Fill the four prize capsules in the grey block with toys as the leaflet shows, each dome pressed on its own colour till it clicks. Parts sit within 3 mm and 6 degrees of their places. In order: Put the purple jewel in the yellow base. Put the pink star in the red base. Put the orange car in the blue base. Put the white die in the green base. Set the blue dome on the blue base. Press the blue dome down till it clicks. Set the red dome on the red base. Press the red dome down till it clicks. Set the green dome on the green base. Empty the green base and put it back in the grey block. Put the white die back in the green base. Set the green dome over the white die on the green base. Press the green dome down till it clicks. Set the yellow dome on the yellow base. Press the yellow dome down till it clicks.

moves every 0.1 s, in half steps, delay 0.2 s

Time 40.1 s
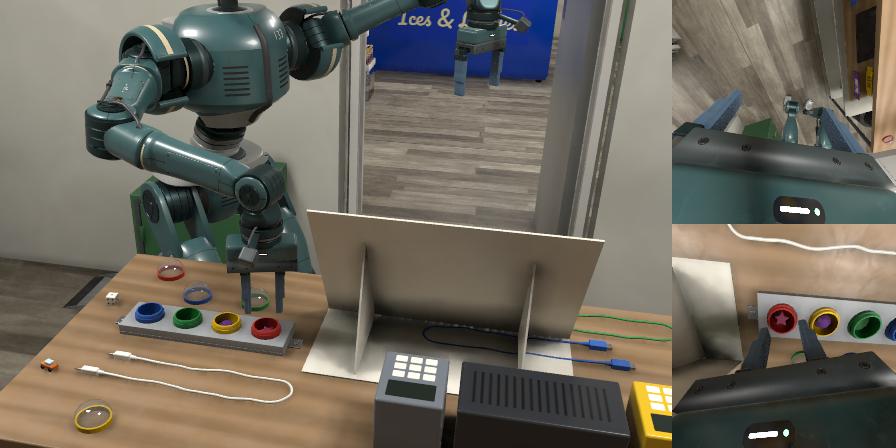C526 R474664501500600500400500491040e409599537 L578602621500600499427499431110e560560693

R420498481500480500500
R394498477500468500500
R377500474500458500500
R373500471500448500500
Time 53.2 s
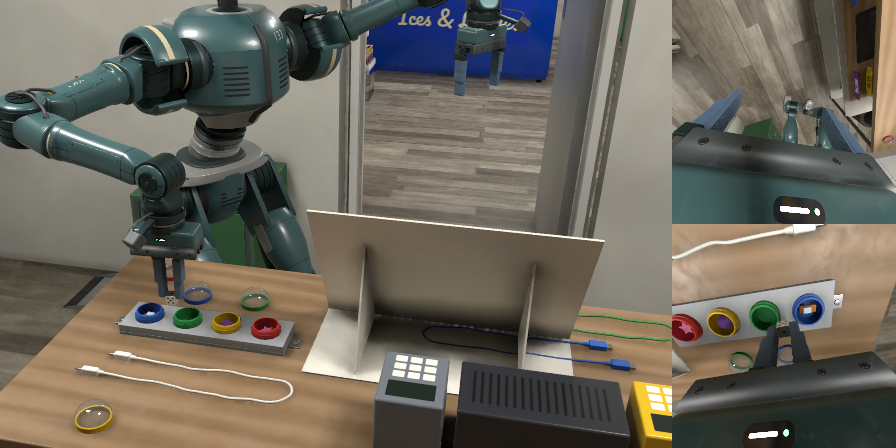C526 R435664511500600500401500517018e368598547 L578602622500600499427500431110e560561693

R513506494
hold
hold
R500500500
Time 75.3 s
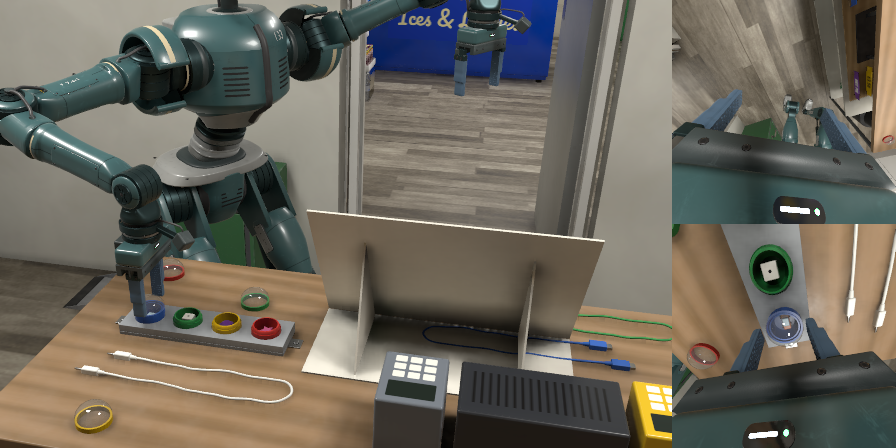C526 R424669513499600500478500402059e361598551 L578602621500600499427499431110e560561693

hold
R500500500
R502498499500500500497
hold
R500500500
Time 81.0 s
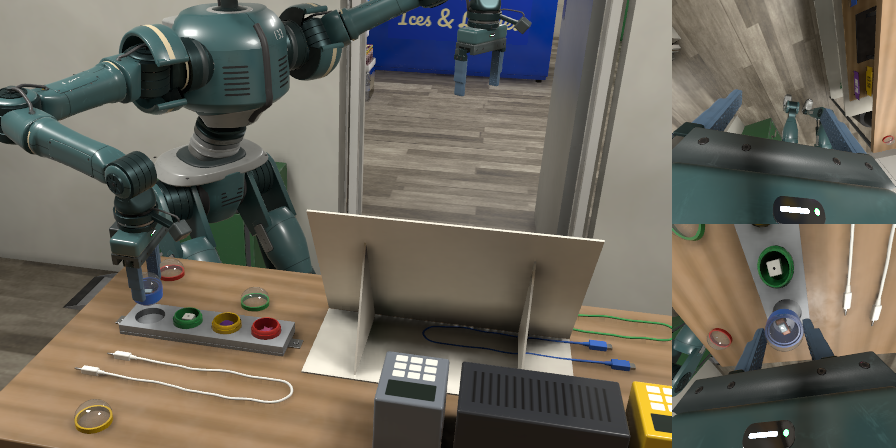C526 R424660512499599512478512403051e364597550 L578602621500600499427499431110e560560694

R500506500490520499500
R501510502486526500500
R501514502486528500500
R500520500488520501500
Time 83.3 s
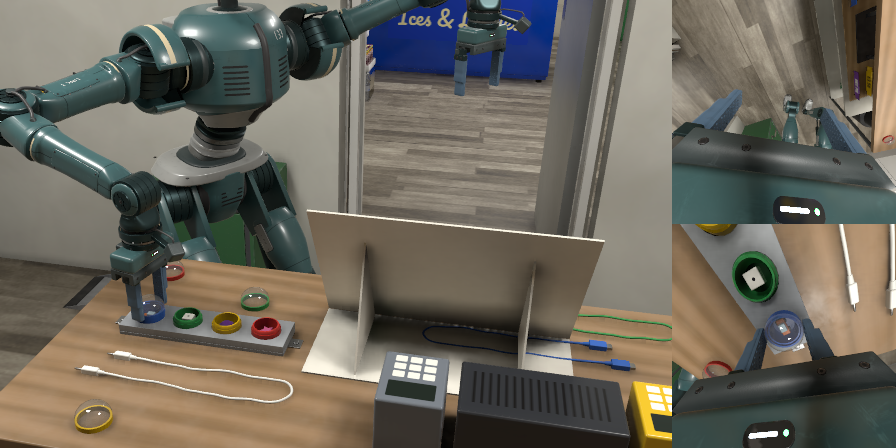C526 R424671512500600500456501410053e362598551 L578602622500600499427499431110e560560694

R500498500
R500480500
R500460500
R500454500
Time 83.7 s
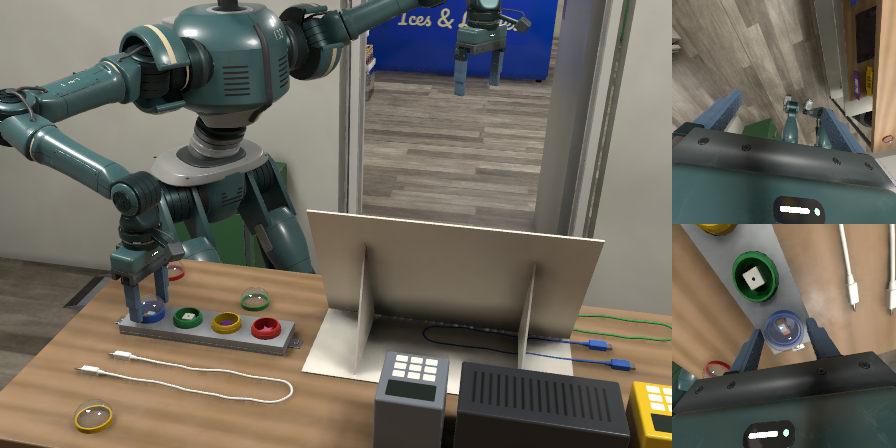C526 R424671512500600500456501410060e362598551 L578602621500600499427499431110e560560694

R500462500
R500478500
hold
hold
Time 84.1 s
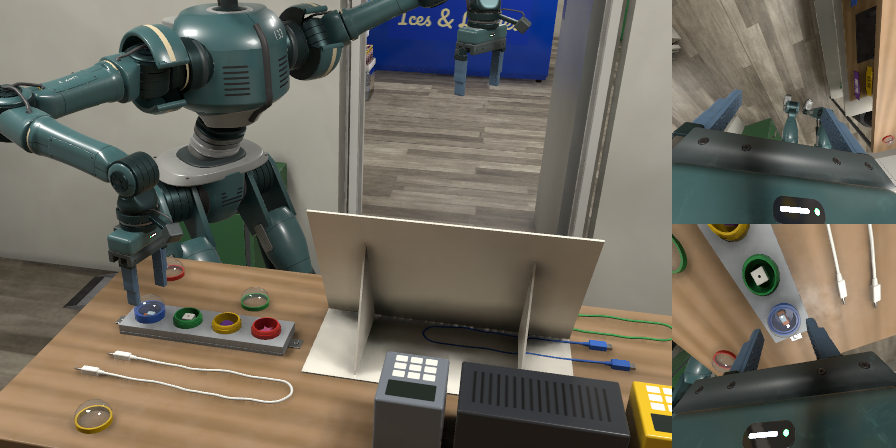C526 R424662512500600500456500410060e360596552 L578602621500600499427499431110e560560694

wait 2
R500490514500496500504
R500480533499490498500
R502478564497474495500
R499486589497456492500
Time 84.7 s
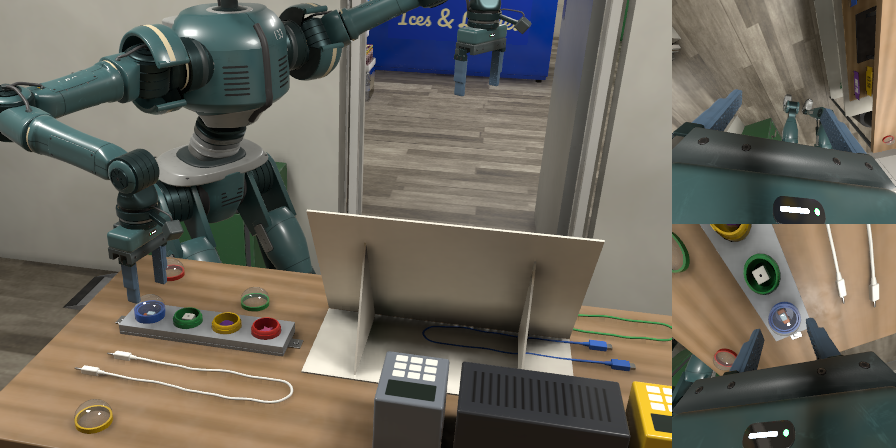C526 R424661513500600500457501410060e360596552 L578602621500600499427500431110e560560694

R499494604498442489500
R500498605501436487500e454492543
R500506605501436487500e460496541
R501514603502440489500e465496538
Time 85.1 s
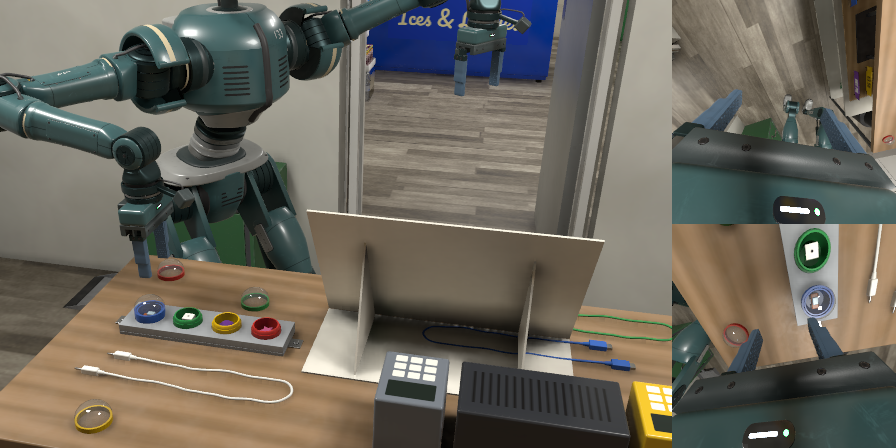C526 R424658530506600499485499401064e351593559 L578602622500600499427499431110e560560694

R500526587503458491500e478496524
R501536567504476495500
R502536539
R501530519
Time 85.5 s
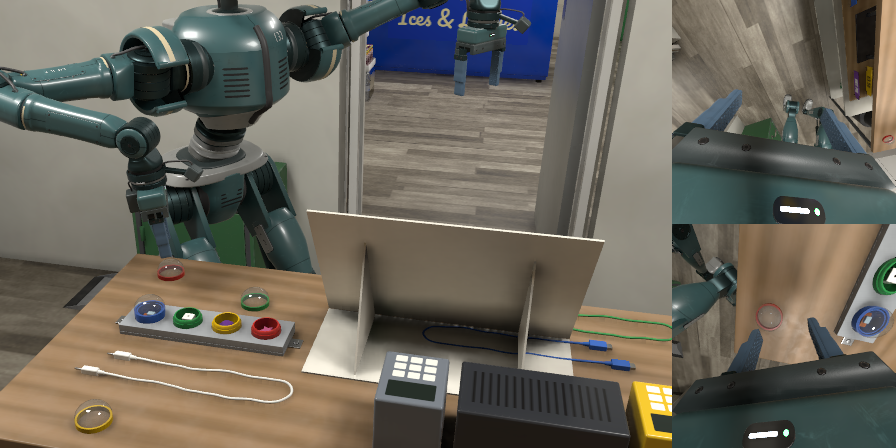C526 R424661551513599503525500403064e344592567 L578602622500600499427499431110e560561693

R499518506500500500500
hold
hold
hold
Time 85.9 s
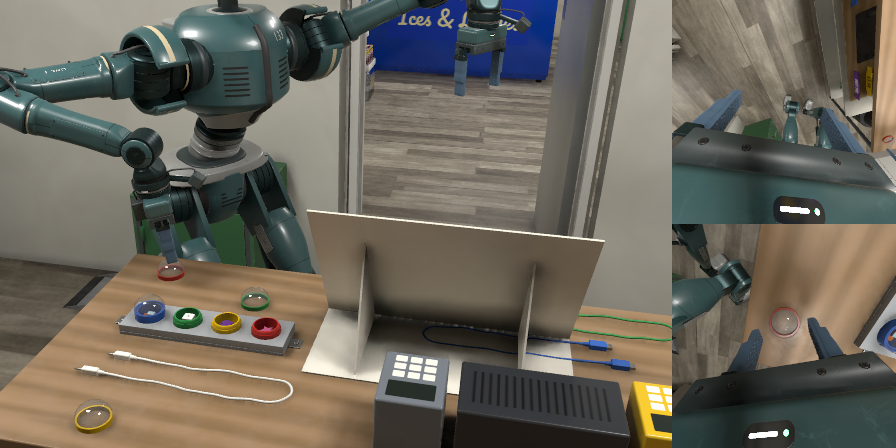C526 R424667556514599505529500404064e345592567 L578602621500600499427499431110e560561693

hold
R500514500
R498528501
R497538502
R497538499
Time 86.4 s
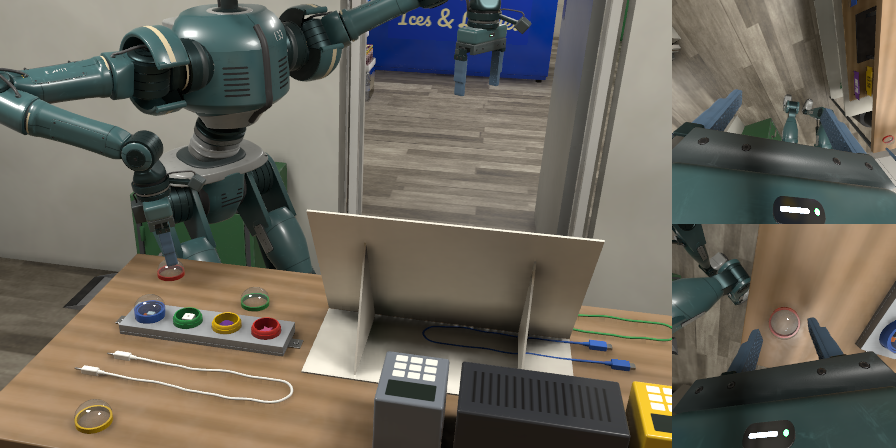C526 R424669557514599505529500404064e345592567 L578602622500600499427499431110e560561693

R500530500
R500522500
hold
hold
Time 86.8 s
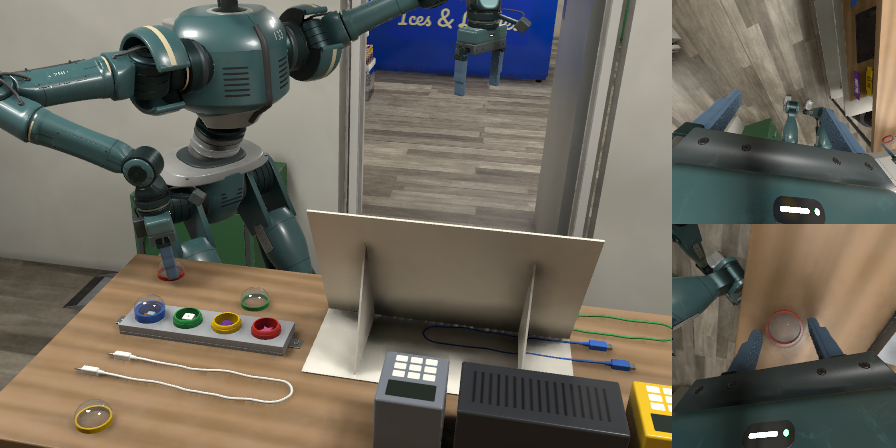C526 R423676557514599505529500404064e346593565 L578602621500600499427499431110e560561693

R500500500
R500500500500500500497
hold
hold
R500500500500500500497
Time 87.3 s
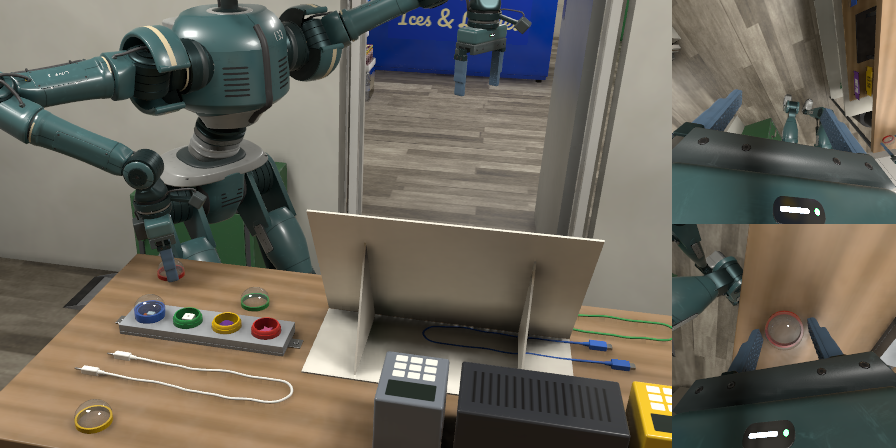C526 R423677557514599505529500404061e347593564 L578602621500600499427499431110e560561693

hold
R500500500500500500497
hold
R500500500500500500497
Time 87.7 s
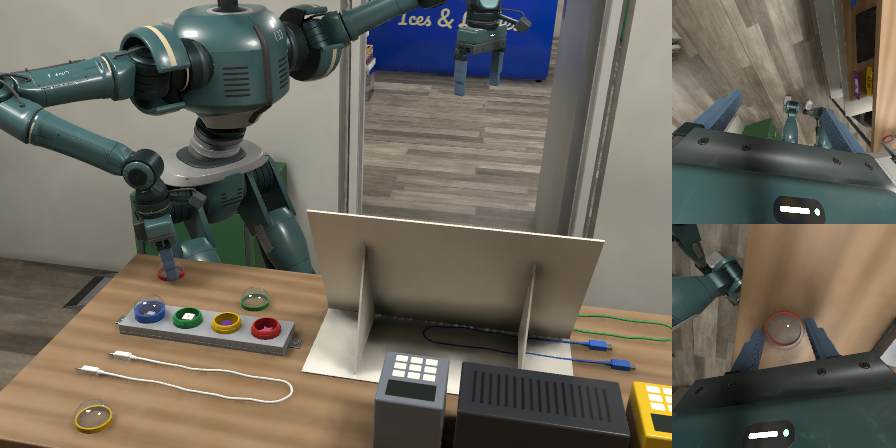C526 R423677557514599505529500404055e347593564 L578602621500600499427499431110e560561693

hold
R500500500500500500497
hold
hold
R500500500500500500497
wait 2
R500480500
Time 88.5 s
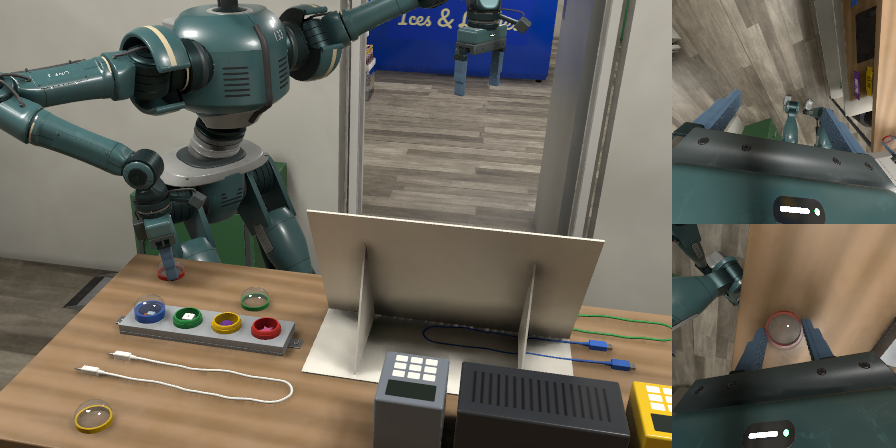C526 R423677557514599505529500404050e347593564 L578602621500600499427499431110e560561693

R502458496500504500500
R515434483500516500500
R533424466500530500500
R553434443500546500500
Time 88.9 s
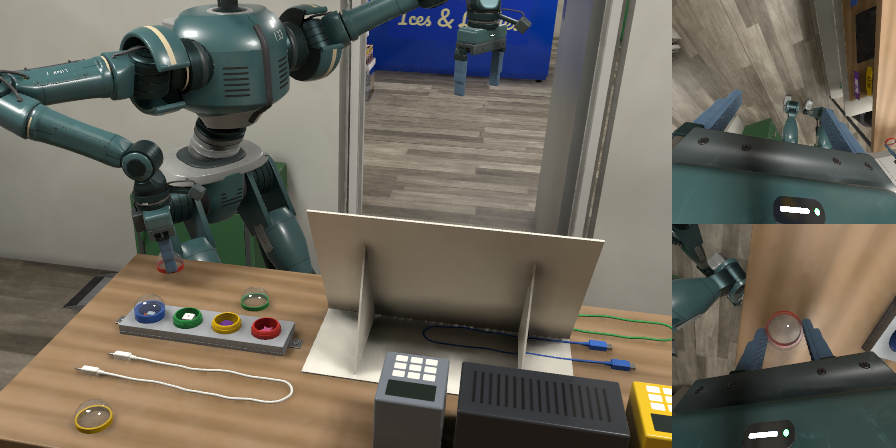C526 R424671556514599504527500404050e346593566 L578602622500600499427499431110e560561693

R570454425500556500500
R581474413500562500500
R583492411500566500500
R582498410497568499500e587512440
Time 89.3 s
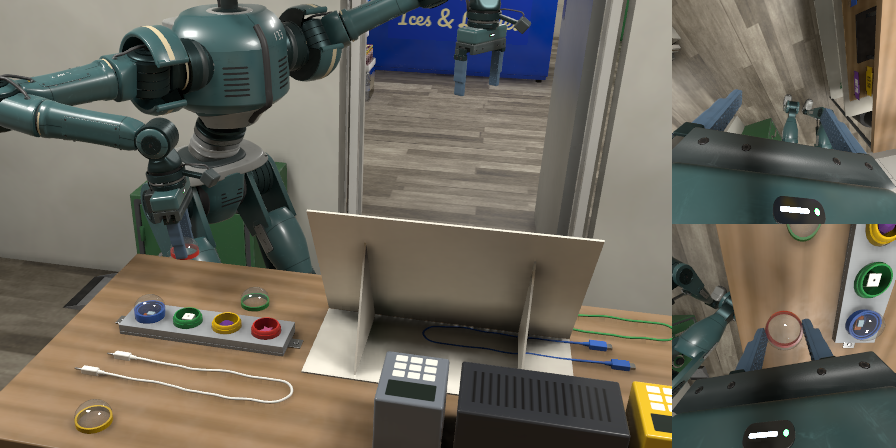C526 R436658543515599499493500400050e352594559 L578602621500600499427500431110e560561693

R582500410497568499500e592504446
R582502410497566499500
R583504409497564499500
R578510412498556501500
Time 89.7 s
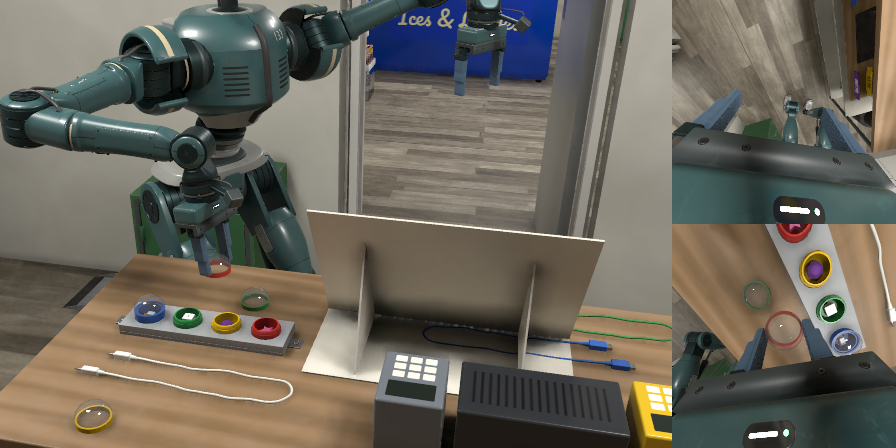C526 R453658524512599493446500416050e370597546 L578602621500600499427500431110e560561693

R575516417498546501500
R558526432499530498500
R545534449499518498500
R525536469497508499500
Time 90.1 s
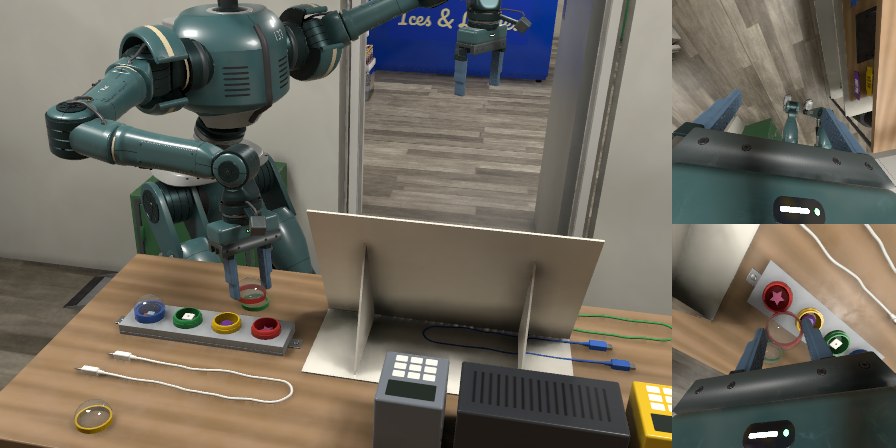C526 R470660506508599489419500442050e392599538 L578602621500600499427500431110e560561694

R510532486
R501518494
hold
hold
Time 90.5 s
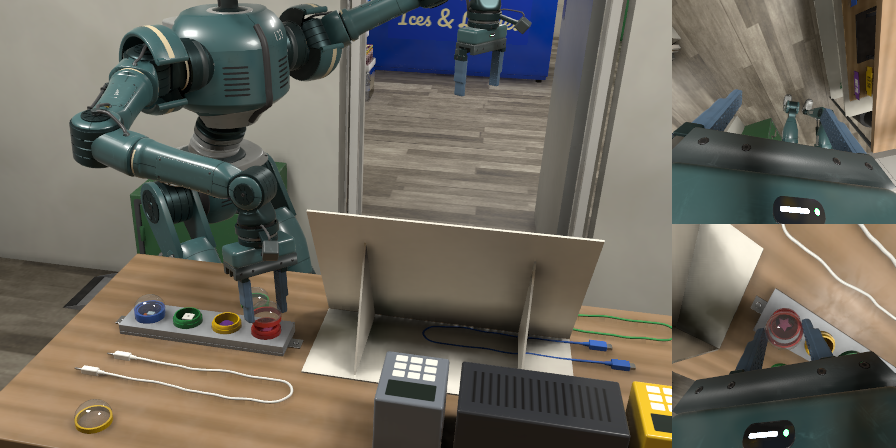C526 R475666501508599488415500447050e402603538 L578602621500600499427499431110e560561694

hold
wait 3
R500504500
R500508500
hold
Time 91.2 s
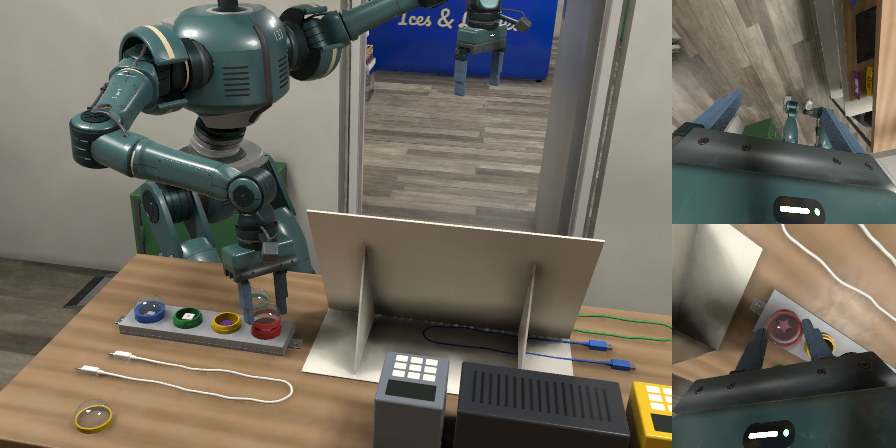C526 R475667501508599487416500447050e402603538 L578602621500600499427499431110e560561693

hold
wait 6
R501502502
hold
hold
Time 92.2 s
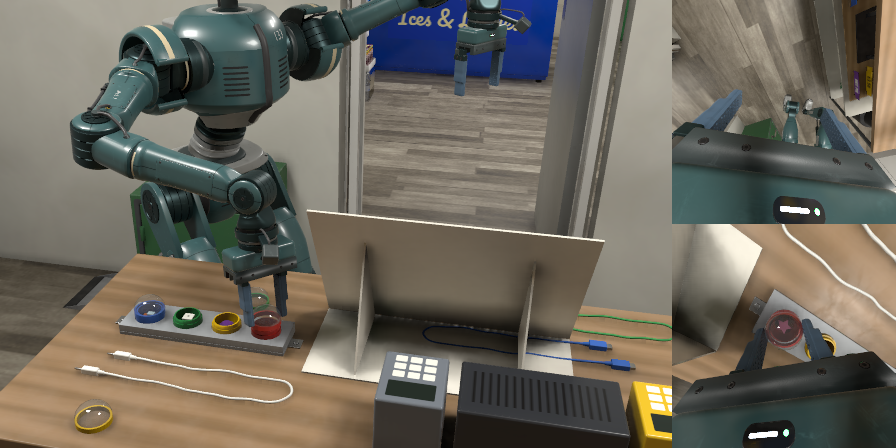C526 R475668501508599487416500447050e402603538 L578602621500600499427499431110e560561693

hold
R500504500
R500506500
R500508500
R500508500
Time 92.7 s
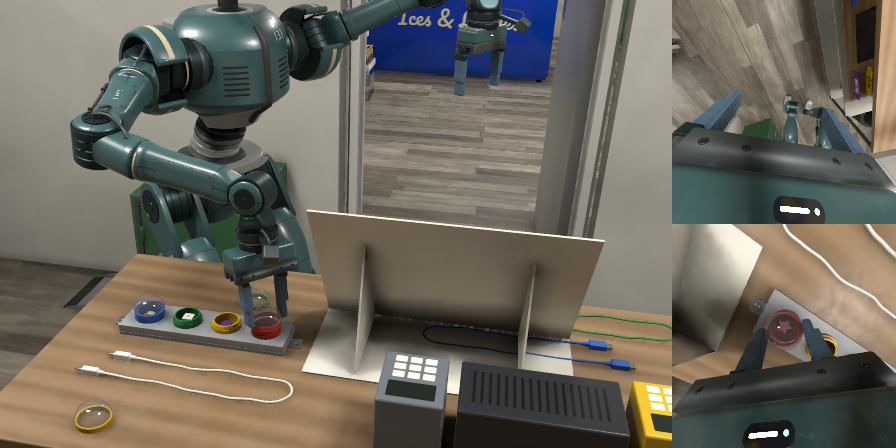C526 R475668501508599487416500447050e402603538 L578602621500600499427499431110e560561693

hold
hold
hold
hold
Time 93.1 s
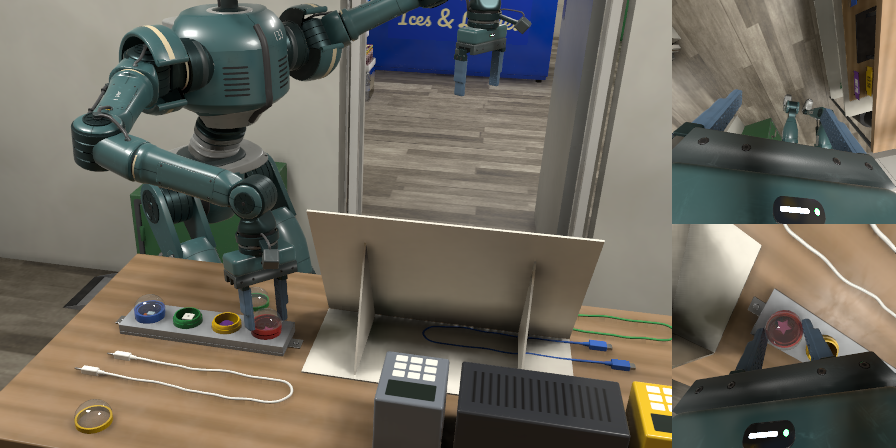C526 R475670501508599487416500447050e402604538 L578602621500600499427499431110e560561693

hold
R500482500
R501462504
R510440519e498470497
R522430541
R536446569
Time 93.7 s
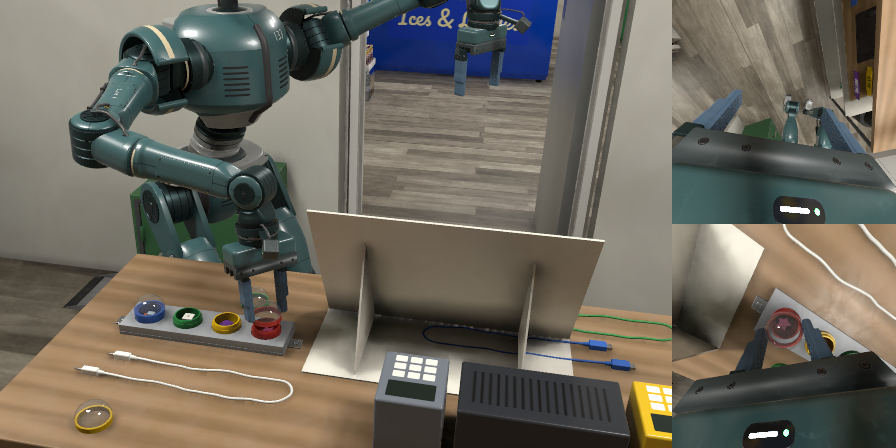C526 R475664502508599487416500446050e402603538 L578602621500600499427499431110e560561693

R550470594
R555492605
R553508602
R547534589
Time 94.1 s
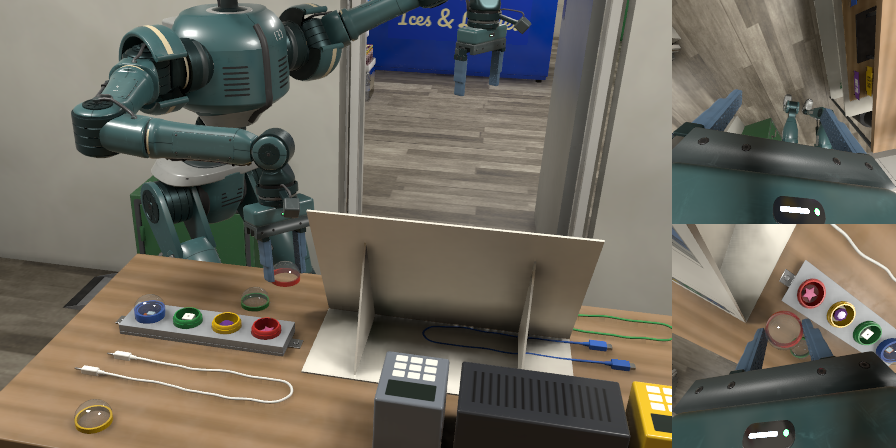C526 R484655517508599487416500446050e404598537 L578602622500600499427500431110e560560693

R536558569
R522568543
R510566522
R503552508
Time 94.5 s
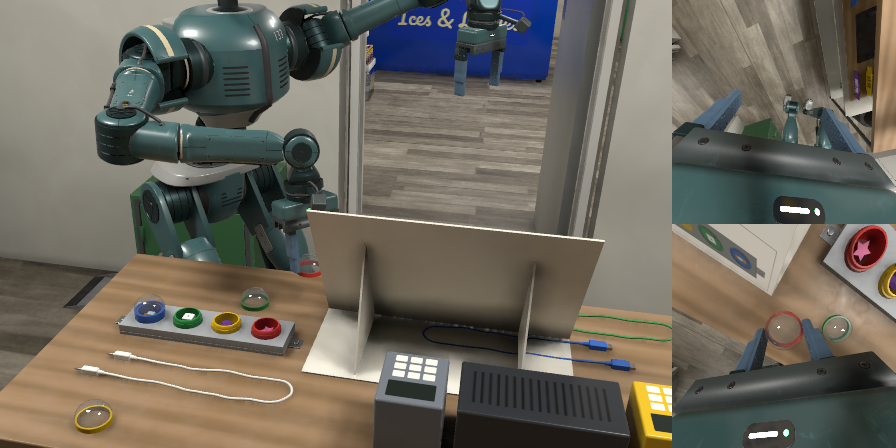C526 R493663535508599487416500447050e412601538 L578602621500600499427500431110e560560693

R501534502e506506501
R502524499e503502501
R502518499
R498518501
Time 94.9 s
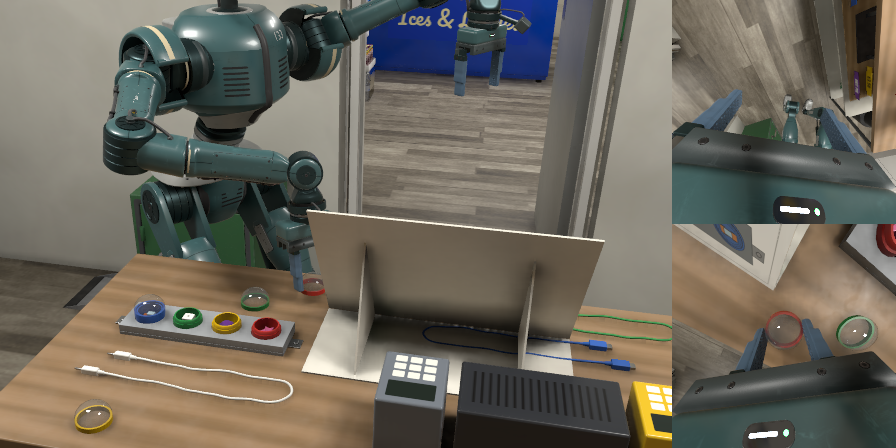C526 R493673537508599487415500447050e415606539 L578602621500600499427499431110e560561693

R500516500
hold
R500502500500500500515
R498500501
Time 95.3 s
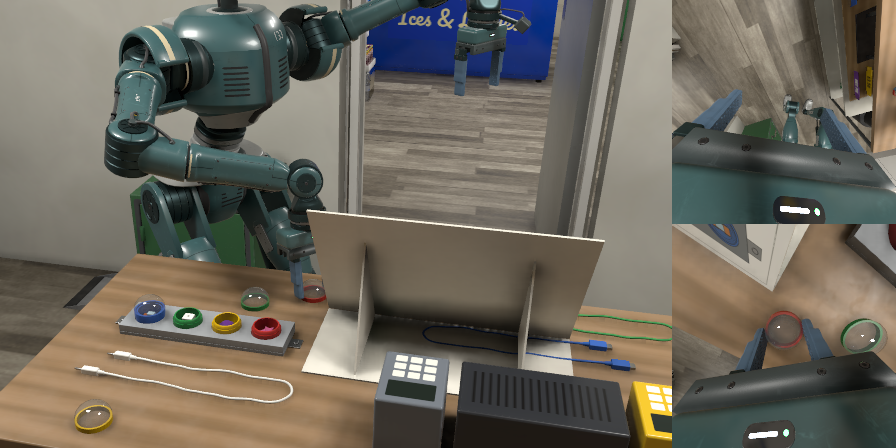C526 R493676537508599487415500447050e415607539 L578602621500600499427499431110e560561693

hold
hold
R500496500
R500480500
R502462499
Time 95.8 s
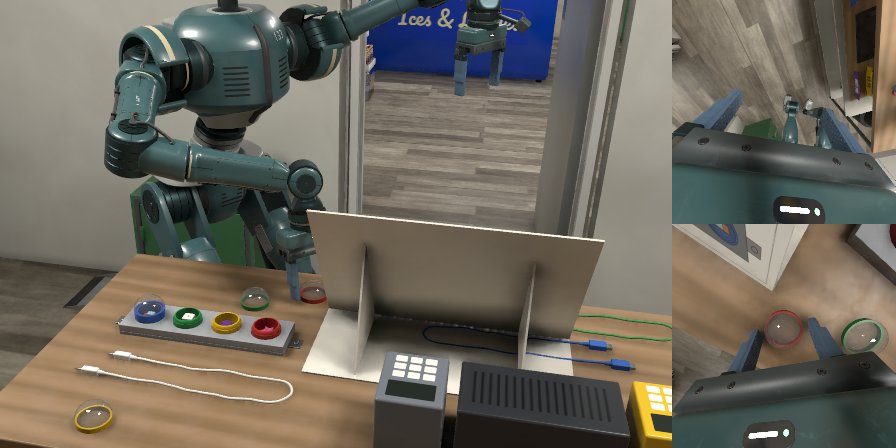C526 R493677537508599487415500447065e415607539 L578602621500600499427499431110e560561693

R502458499
R500462500
R500480500
R500492500
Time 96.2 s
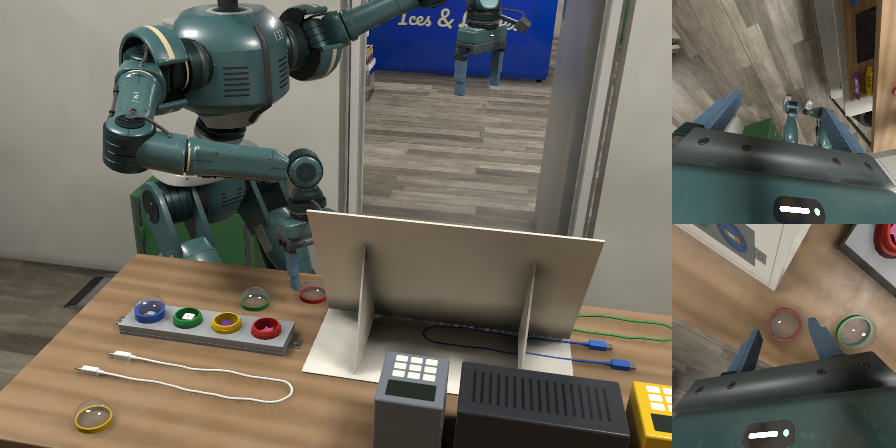C526 R493670537508599487415500447065e414605538 L578602622500600499427499431110e560561693

hold
hold
R500480500500500500460
R497460495
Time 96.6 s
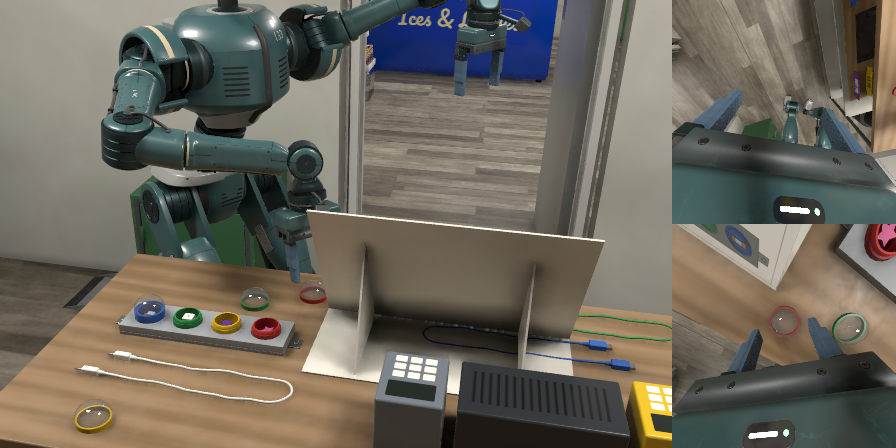C526 R493667537508599487415500447065e414604538 L578602621500600499427499431110e560561693

R481444474
R460444447
R443462421504500502500
R434486404508500504500
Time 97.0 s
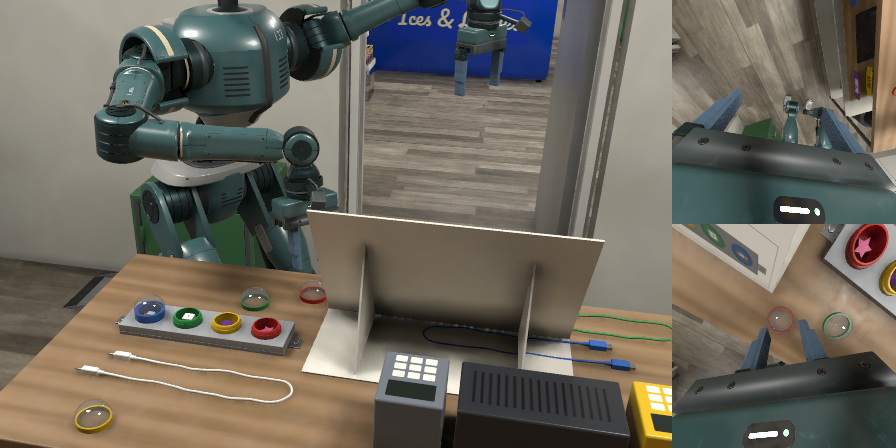C526 R491659533508599487416500446036e412601538 L578602622500600499427499431110e560561693

R439500394513500508500
R454506394517500511500
R471520413514500510500
R482534437509500506500
